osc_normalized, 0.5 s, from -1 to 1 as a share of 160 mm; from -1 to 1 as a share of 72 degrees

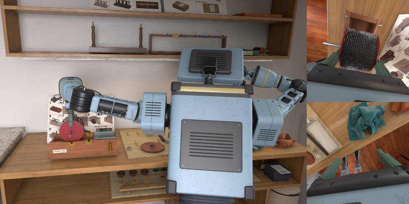R 381 -204 280, 0 0 -100, 0 -100 0, 110. L 211 724 195, 0 0 -100, 95 30 0, 90. Base. Camera -1116 146 654, 97 9 -24, 10 -99 2

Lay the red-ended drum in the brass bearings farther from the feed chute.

[0.000, 0.000, 0.000, 0.000, 0.000, 0.000, -1.00, -0.001, -0.002, -0.074, 0.000, 0.000, 0.000, -0.45, 0.000, 0.000, 0.000]
